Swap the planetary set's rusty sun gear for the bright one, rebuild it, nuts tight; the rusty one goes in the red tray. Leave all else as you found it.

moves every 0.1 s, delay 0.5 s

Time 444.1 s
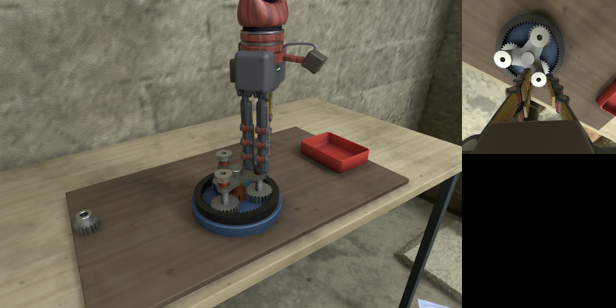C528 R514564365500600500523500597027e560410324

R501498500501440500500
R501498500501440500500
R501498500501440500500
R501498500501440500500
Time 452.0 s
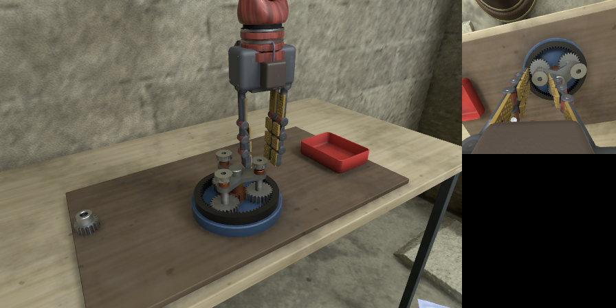C528 R514564365500600500400500492037e561410323

R501499500500559501500
R501499500500559500500
R501498500500560500500
R501498499500560500500
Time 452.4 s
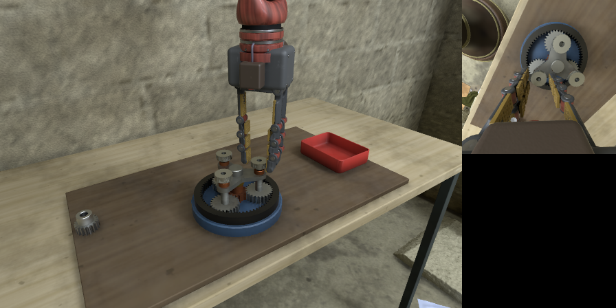C528 R514564365501600500427500568037e560410323

R501498499500559501500
R501498499500559501500
R501499500499559501500
R501499500499560500500
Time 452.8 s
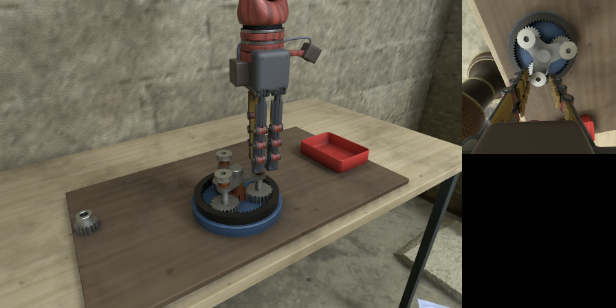C528 R514564365501600501489499599037e560410323

R501499500500560500500
R500498499500559500500
R501498499500559501500
R501498499500559501500
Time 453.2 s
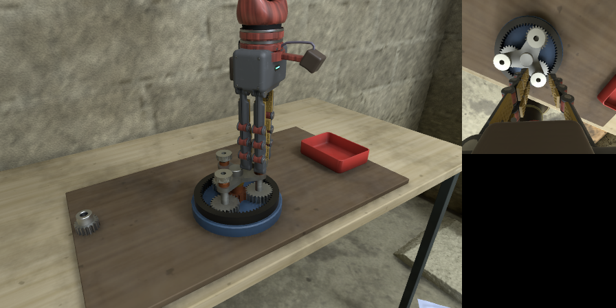C528 R514564365500600501573499568037e561410323

R501499499500560501500
R501499499500560500500
R501499500500559500500
R501498500500555500487
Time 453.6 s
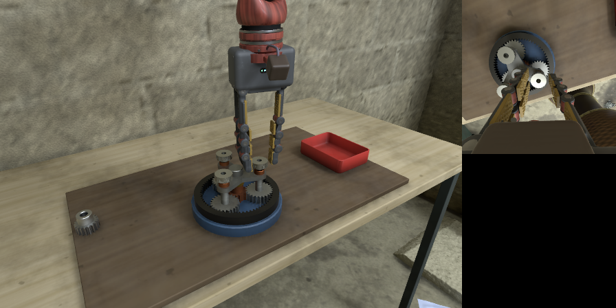C528 R514564365501600500600499503037e561410323

R500498500500538501500
R501498499500518501500
hold
hold
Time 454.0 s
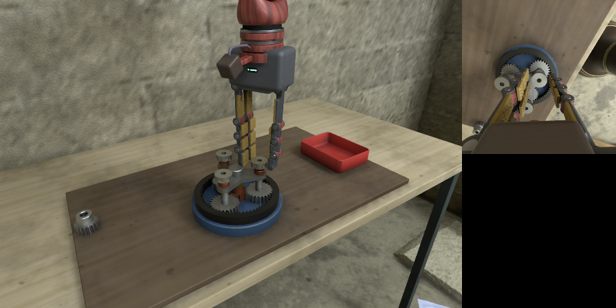C528 R514564365501600500570500428037e560410323

hold
hold
hold
R500498501500500500496
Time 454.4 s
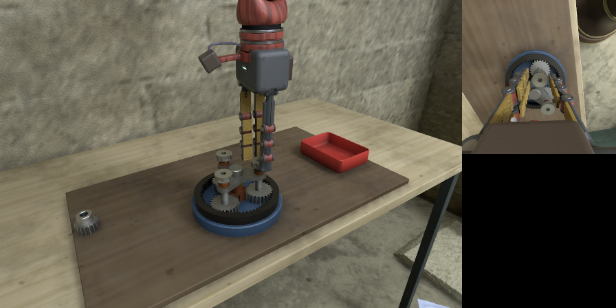C528 R514564365500600500532500405032e561410323

hold
hold
R500498500501477500500
R500498500501454500500
R500498500500440500500
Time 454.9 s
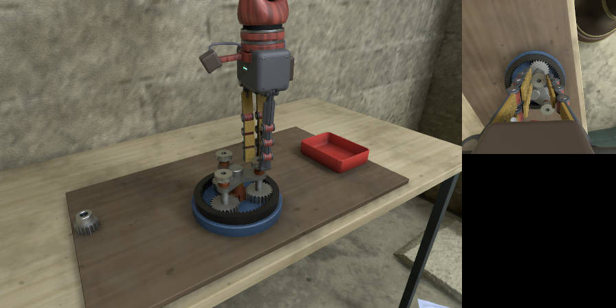C528 R514564365501600500532500405027e561410323

R500498500500440500500
R500498500500440500500
R500498500500440500500
R501498500500440500500
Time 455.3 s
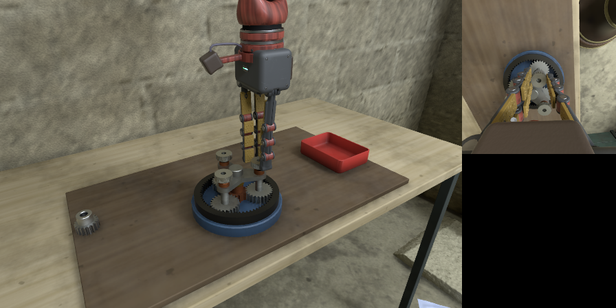C528 R514564365501600501558500418027e560410323

R501498500500440500500
R501498500500440500500
R501498499501440500500
R501498499501440500500
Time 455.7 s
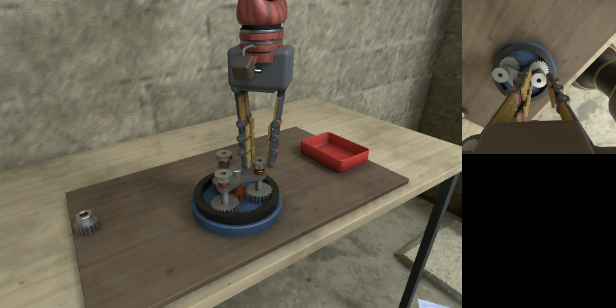C528 R514564365500600500600500498027e561410323

R502498500501440499500
R502498500500440499500
R502498500500440499500
R502498500501440499500
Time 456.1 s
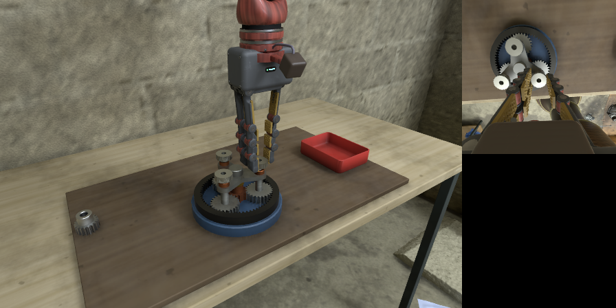C528 R514564365500600500576500565027e561410323

R502498500501440499500
R502498501501440499500
R502498501500440500500
R502498501500439500500
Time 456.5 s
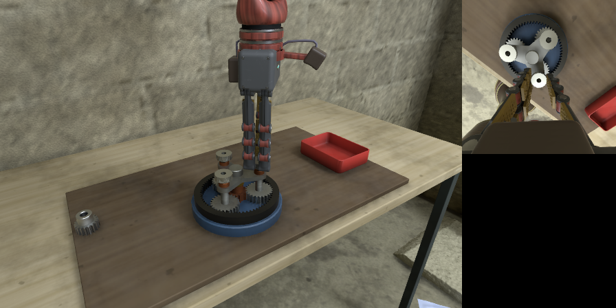C528 R513564365500600500504500600027e561410323

R502498501501440500500
R502498501501440500500
R501498501501440500500
R501498501501440500500
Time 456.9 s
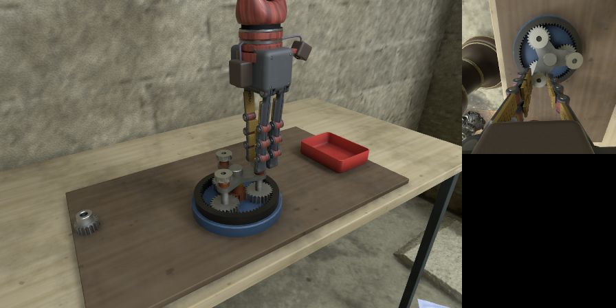C528 R513564365500600500429500570027e561410323

R501498501501444500510
R501498501501464500500
R501498501501489500500
R501498501501521500500
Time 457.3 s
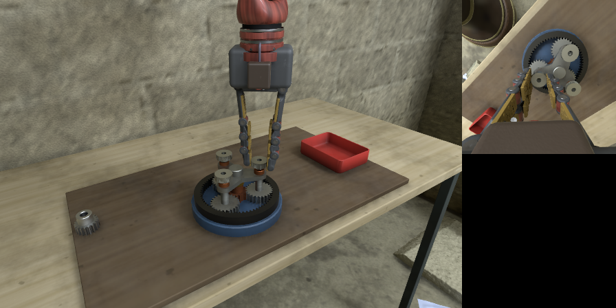C528 R514564365500600500400500495027e561410323

R501499500500545500500
R501499499500557500500
R501499499500560500500
R501498499500560501500
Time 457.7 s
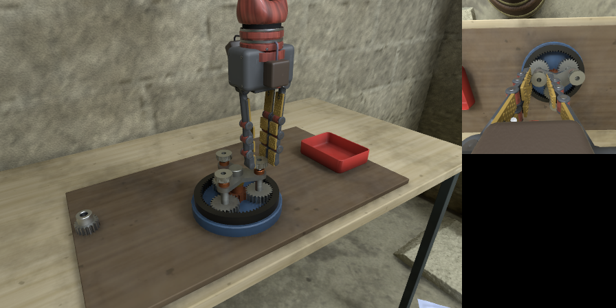C528 R514563365500600500416500446034e561410323

R501498500500560501500
R501498500500559501500
R501498500500559500500
R500499499500559500500
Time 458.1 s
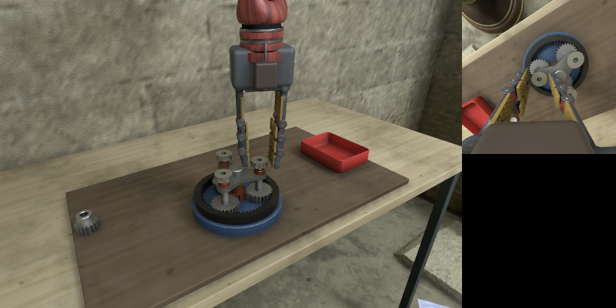C528 R514564365501600500403501523037e561410323

R500499499500560500500
R501499499500560501500
R501498500500559501500
R501498500499559501500
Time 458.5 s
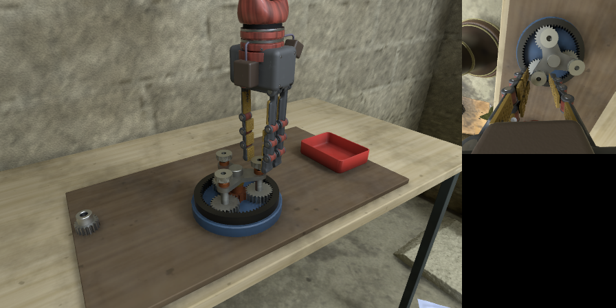C528 R514563365500600501442500581037e561410323

R501498500499559500500
R501498500500560500500
R501498499500560500500
R501498499500559501500
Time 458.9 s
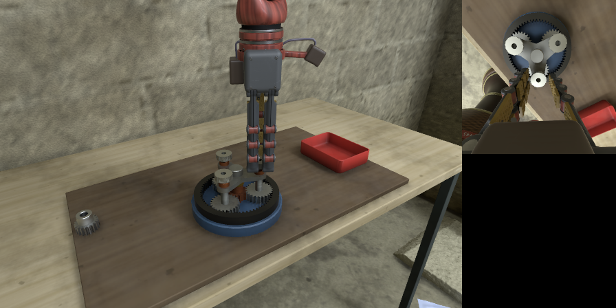C528 R514564365500600501520499598037e561410323

R501499499500559501500
R501499500500559501500
R501499499500560500500
R501498500500560500500
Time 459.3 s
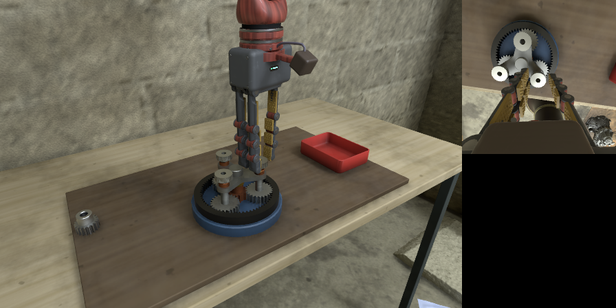C528 R514563365501600501586499551037e561410323

R500498499500559501500
R500498500500559501500
R501498499500556501487
R501498500500538500500
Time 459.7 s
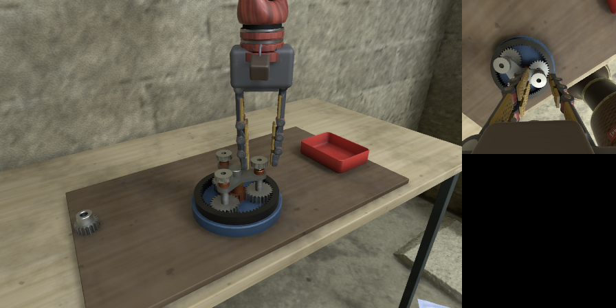C528 R514564365501600501593500462037e561410323

R501499499500517500500
R501499499500504500500
hold
hold
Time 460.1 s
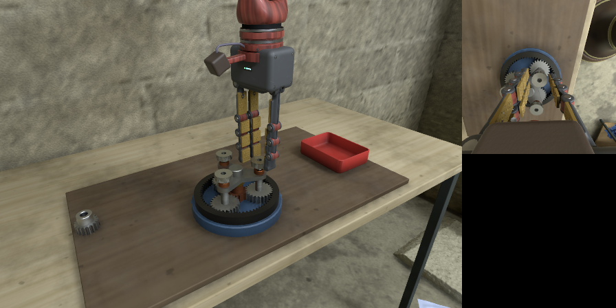C528 R514563365500600501546500411037e561410323

hold
R500498501
R500498501500500500496
hold
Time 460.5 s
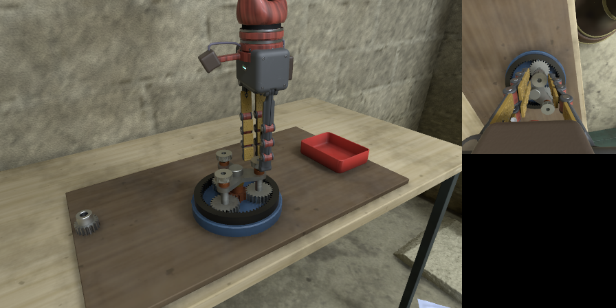C528 R514564365501600500532500405028e561410323

hold
R500498501500477501500
R500498501500454500500
R500498501501441500500
R500498501501439500500
R500498500500439500500
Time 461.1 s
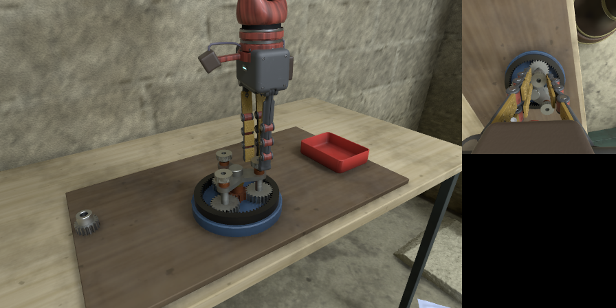C528 R514564365501600500532500405027e561411323

R500498500500439500500
R501498500500439500500
R501498500500440500500
R501498500500440500500
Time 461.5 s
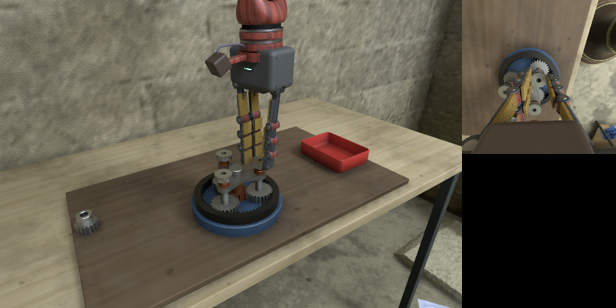C528 R514564365501600501580500439027e561411323

R501498500500440500500
R501498500501440500500
R501498500501440500500
R501498500501440499500
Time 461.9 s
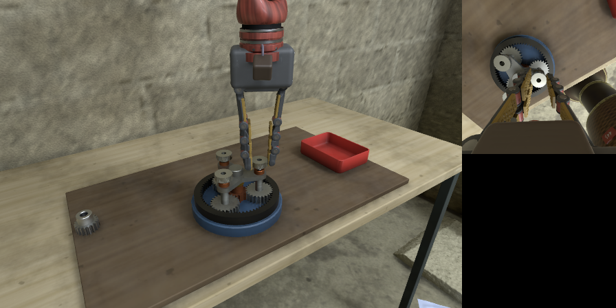C528 R514564365500600500598500519027e561410323

R501498500500440499500
R502498500500440499500
R502498500500440500500
R502498500501440500500
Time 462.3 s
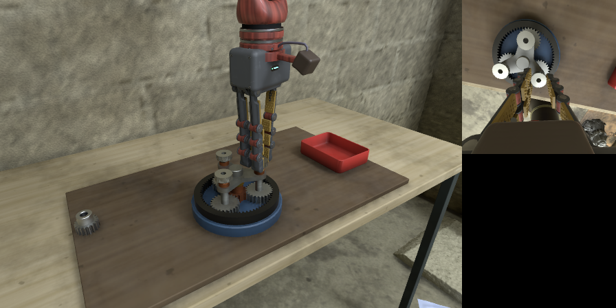C528 R514563365500600500543500590027e561410323

R502498500501440500500
R502498501501440499500
R502498501501440499500
R502498501501440500500
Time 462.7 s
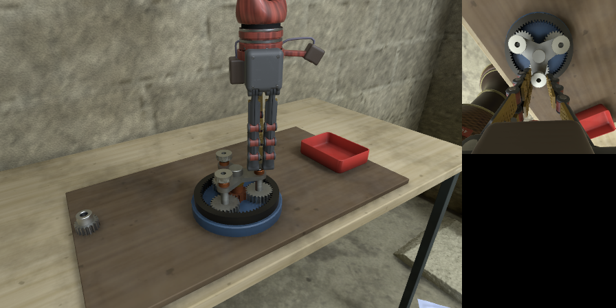C528 R513563365500600500473500596027e561410323

R502498501501440500500
R502498501501440500500
R502498501501443500510
R501498501500464500500
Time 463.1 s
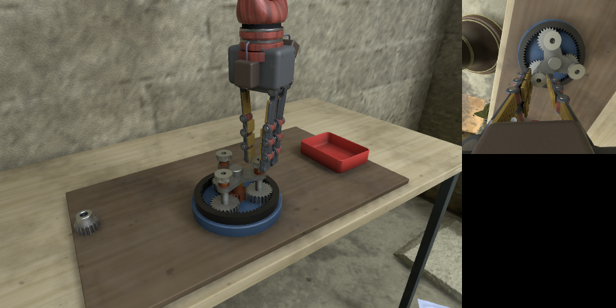C528 R514563365500600500411500545027e561410323

R501498501500490499500
R501498501500522500500
R501499500501545500500
R501498499500557500500
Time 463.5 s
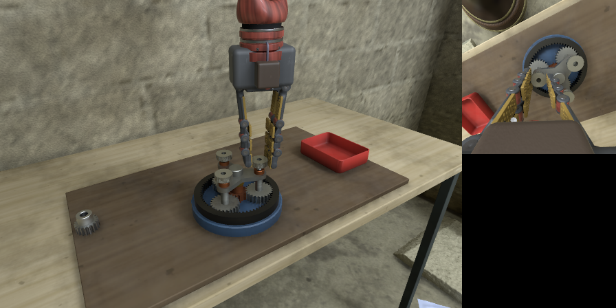C528 R514563365500600500406500465027e561410323

R501498499500559500500
R501498500500559501500
R501499500500559500500
R501499499500560500500
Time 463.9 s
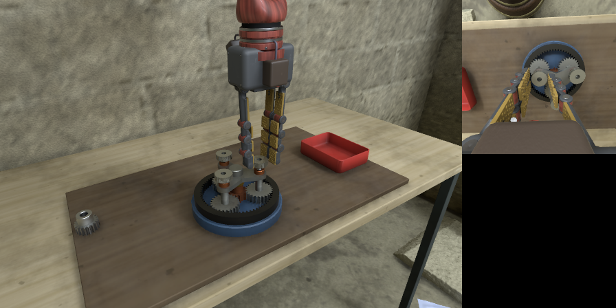C528 R514563365500600500404500473037e561410323

R501499499500560500500
R501498499500560501500
R501498500500559501500
R501498500500559500500
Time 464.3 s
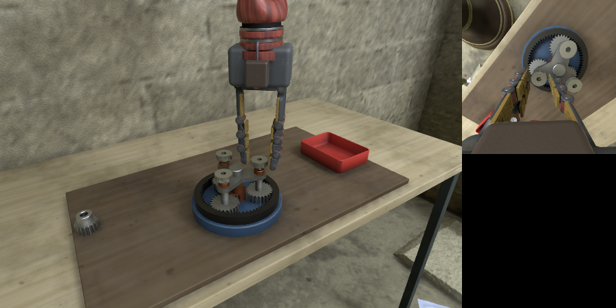C528 R514563365500600500414500551037e561410323

R501499499500559500500
R500499499500560500500
R501499499500560501500
R501498500500559501500
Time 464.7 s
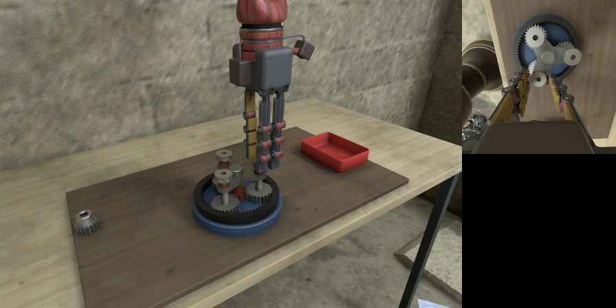C528 R514563365500600501480499598037e561410323

R501498500500559501500
R501498500499559501500
R501499499499560501500
R501499499500560500500
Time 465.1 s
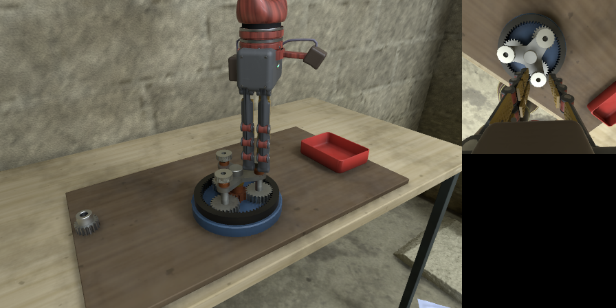C528 R514563365501600501558499581037e561410322

R501499499500559500500
R501498499500559500500
R501498500500559501500
R501498500500560501500
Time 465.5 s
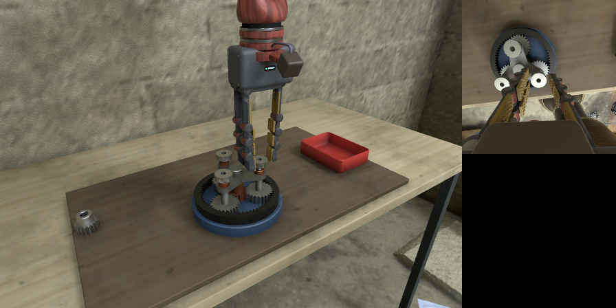C528 R514563365500600500599500513037e561410323

R501498499500556501487
R501499499500538500500
R500499499500517500500
hold
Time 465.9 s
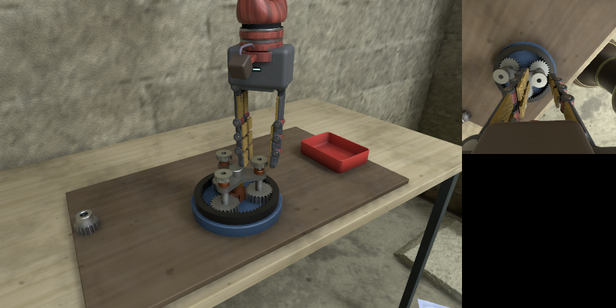C528 R514563365501600501577500436037e561410322

hold
hold
hold
hold
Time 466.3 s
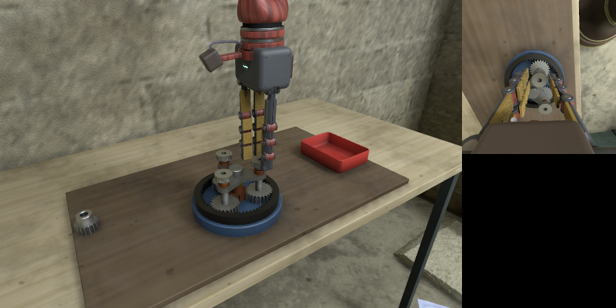C528 R514563365501600501533500406034e561410322

R501498501500477500500
R501498501500454500500
R501498501500441500500
R501498500500440500500
R501498500501439500500
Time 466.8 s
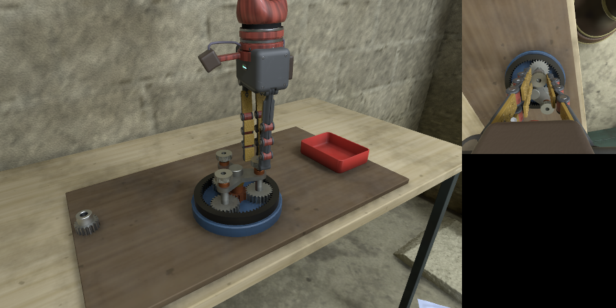C528 R514563365501600500533500406027e561411323

R501498500501439500500
R501498500500440500500
R501498500500440499500
R501498500500440499500
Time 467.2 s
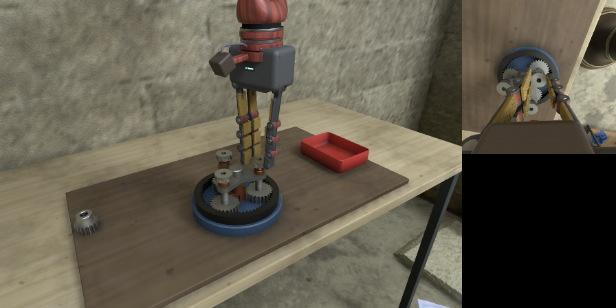C528 R514563365501600500585500448027e561410323

R501498500501440500500
R501498500500440500500
R501498500500440500500
R501498500500440499500
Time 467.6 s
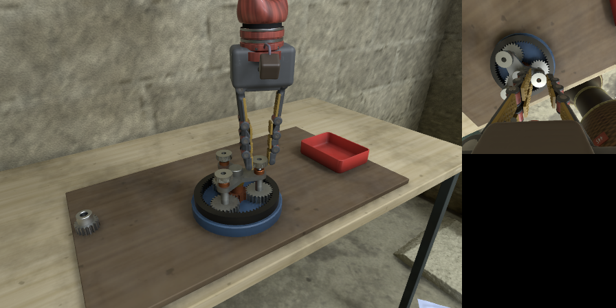C528 R514563365500600500592499538027e561410323

R502498500501440500500
R502498500501440500500
R502498500501440500500
R502498500501439499500
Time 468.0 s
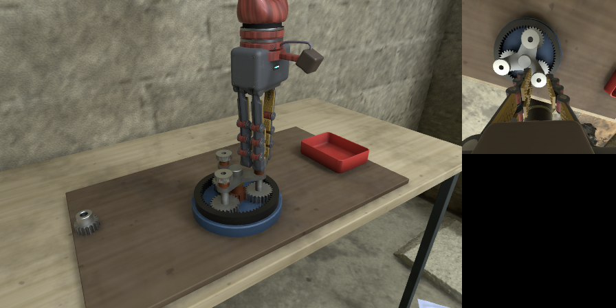C528 R514563365500600500534500594027e561410323

R502498501501439499500
R502498501501440499500
R502498501501440500500
R501498501500440500500
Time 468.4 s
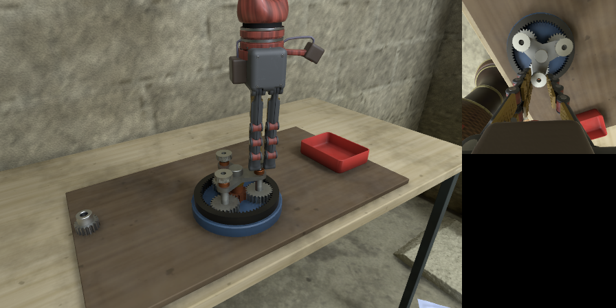C528 R514563365500600500454500589027e561410323

R501497501500440500500
R501497501501440499500
R501497500501444500500
R501497500501463500500
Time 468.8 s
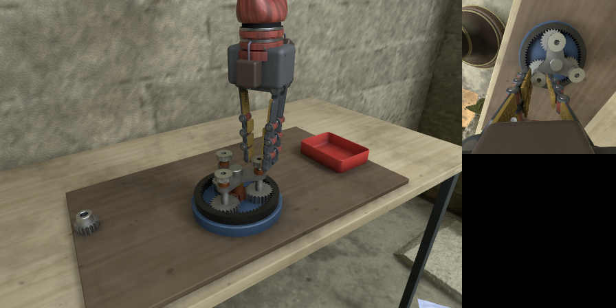C528 R514563365500600500406500535027e561410322

hold
R501498500500497500500
hold
hold
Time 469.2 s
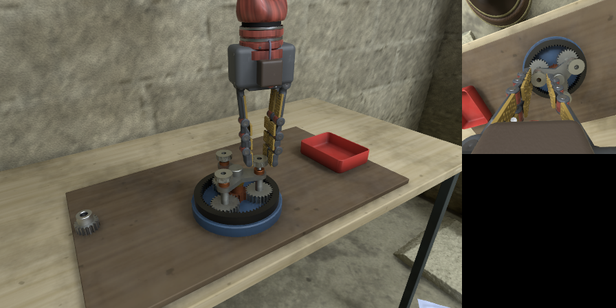C528 R514563365501600500410501456027e561410322

hold
hold
R504493500500509500500
R509489499500519500500
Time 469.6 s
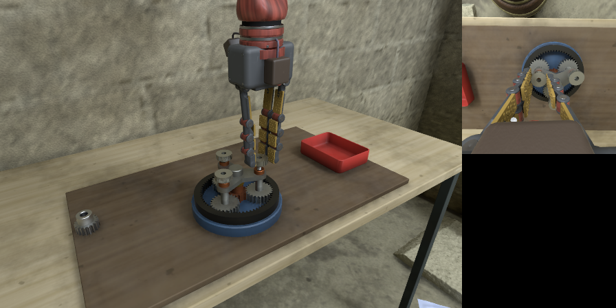C528 R514563365500600500417500444027e561410322

R517490498500536500500
R523495496500548500500
R525501496500556500500
R524505497500557500500
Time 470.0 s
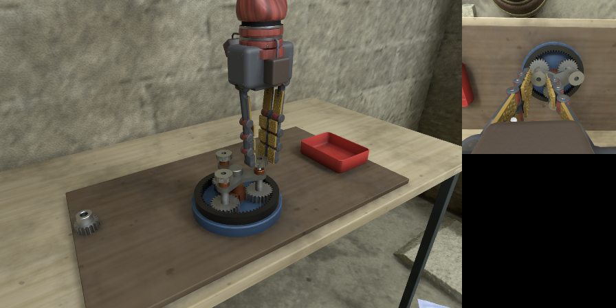C528 R514562365500600500415500447027e562410322

R523509497500557500500
R522511497500557500500
R520513497500557500500
R518516497500557500500
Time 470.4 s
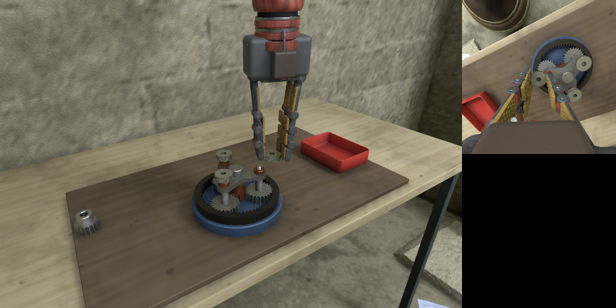C528 R523561364500600500401500514027e567407321

R516519498500557500500
R514520499500558500500
R511521498500558500500
R508522498500557500500
